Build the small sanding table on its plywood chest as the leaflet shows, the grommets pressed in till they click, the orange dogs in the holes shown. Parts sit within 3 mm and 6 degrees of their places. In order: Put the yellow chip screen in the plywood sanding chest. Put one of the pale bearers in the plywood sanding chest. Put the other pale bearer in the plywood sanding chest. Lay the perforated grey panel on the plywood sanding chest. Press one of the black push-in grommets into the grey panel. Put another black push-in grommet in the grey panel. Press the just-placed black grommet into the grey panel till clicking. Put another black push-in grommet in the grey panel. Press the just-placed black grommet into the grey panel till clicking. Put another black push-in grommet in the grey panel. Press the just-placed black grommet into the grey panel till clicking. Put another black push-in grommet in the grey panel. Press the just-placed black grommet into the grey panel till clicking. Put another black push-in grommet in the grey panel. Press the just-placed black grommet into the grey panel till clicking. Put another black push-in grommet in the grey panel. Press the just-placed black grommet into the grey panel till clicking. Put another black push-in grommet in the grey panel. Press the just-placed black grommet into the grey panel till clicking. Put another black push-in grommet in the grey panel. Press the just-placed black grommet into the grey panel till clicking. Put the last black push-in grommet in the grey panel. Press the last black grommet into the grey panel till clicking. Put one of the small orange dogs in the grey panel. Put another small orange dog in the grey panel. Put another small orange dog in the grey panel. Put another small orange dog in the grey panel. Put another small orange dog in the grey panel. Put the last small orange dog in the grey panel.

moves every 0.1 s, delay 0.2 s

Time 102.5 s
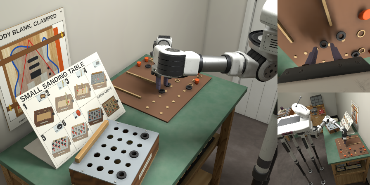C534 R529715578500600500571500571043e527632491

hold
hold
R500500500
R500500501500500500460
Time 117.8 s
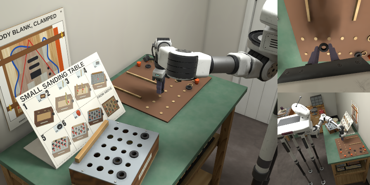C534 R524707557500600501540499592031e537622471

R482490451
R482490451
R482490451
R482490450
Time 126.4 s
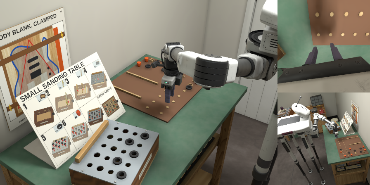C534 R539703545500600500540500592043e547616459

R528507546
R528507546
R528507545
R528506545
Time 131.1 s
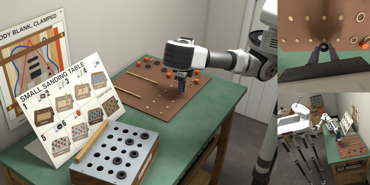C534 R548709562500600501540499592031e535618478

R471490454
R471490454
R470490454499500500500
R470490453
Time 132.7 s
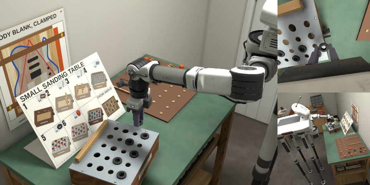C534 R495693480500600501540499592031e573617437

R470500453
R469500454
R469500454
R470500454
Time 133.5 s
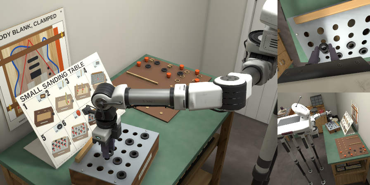C534 R472693443500600501540499592031e562627441

R493507490
R497506497
hold
hold
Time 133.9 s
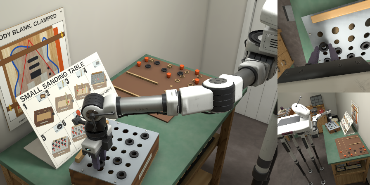C534 R468696437500600501540499592031e558631444

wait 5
R500503500
R500505499
R500506499
R499506499
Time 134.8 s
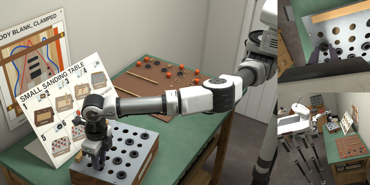C534 R468697437500600501540499592031e558631444

R499506500
R500505500
R500503500
hold
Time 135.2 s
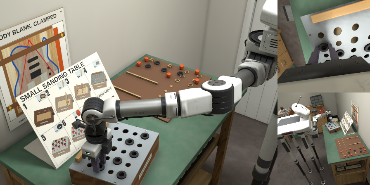C534 R467699437500600501540499592031e557632444

hold
R500501500500500500510
R500501500500500500506
hold
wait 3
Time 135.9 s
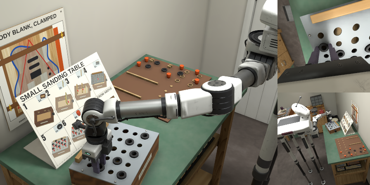C534 R467699436500600501540499592035e557633444

R500498500
R500495500
R500494500500500500482
hold
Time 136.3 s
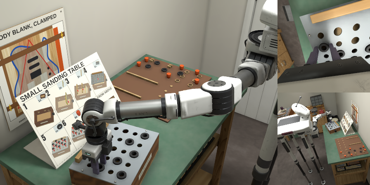C534 R467699436500600501540499592037e557632444

R500499500
hold
R500502500
R500506500
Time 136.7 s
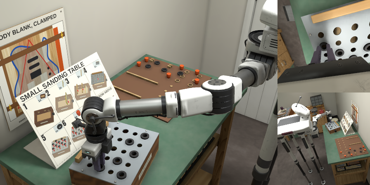C534 R467698436500600501540499592019e557632444

R500510500
R500512500
R500514500
hold
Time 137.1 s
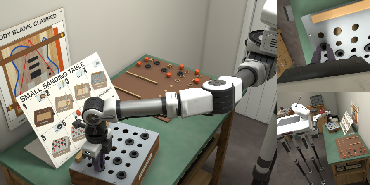C534 R467699436499600500540500592019e557632444

R501509501
R501501501
R501497501
hold
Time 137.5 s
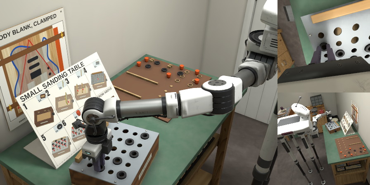C534 R467699436500600500540500592019e557632444

hold
hold
hold
R500495501
R502490504500500500524
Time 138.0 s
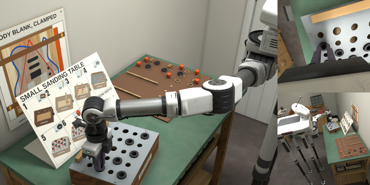C534 R468698437500600501540499592019e558632444

R507490513
R512495524
R518498537
R522500546500500500500
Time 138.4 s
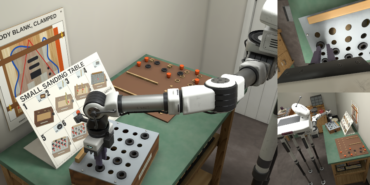C534 R470695442500600501540500592029e561628442

R524500549
R524501549
R524501549
R524501550
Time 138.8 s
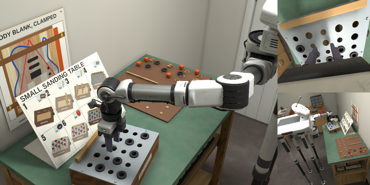C534 R482695465500600500540500592043e567623439

R524501550500500500500
R524502550
R524503550
R524503550
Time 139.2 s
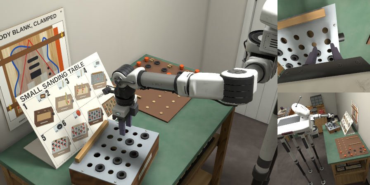C534 R491695484499600500540500592043e568619439

R524503549
R524504549e487499510
R524505550
R524506550
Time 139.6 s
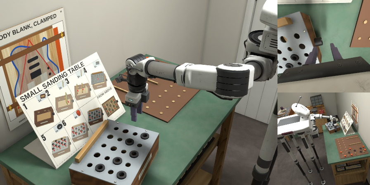C534 R501697505499600500540500592043e564617443

R524506549
R524506549
R524505550
R524505550
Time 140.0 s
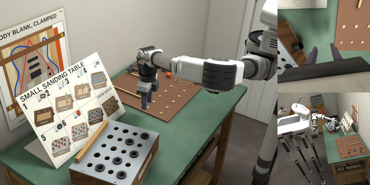C534 R513699529500600500540500592043e555616451

R524505550
R524505549
R524505549
R524506550
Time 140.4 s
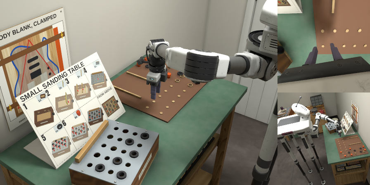C534 R522701548500600500540500592043e543615464

R524506550
R524505550
R524505550e481507547
R524505549e484508549
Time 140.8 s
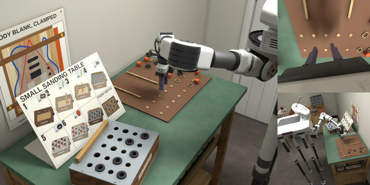C534 R533704572500600500540500592043e533616483

R524505549e487509550
R525505550
R525505550
R524505549
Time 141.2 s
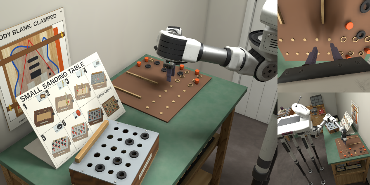C534 R542706590500600500540500592043e527620506

R524505549
R523505547501500500500
R520505539
R514504528
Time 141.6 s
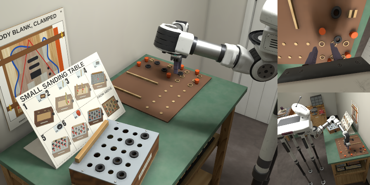C534 R552708611500600500540500592043e527623529

R507504515
R503504506
R501503502
hold
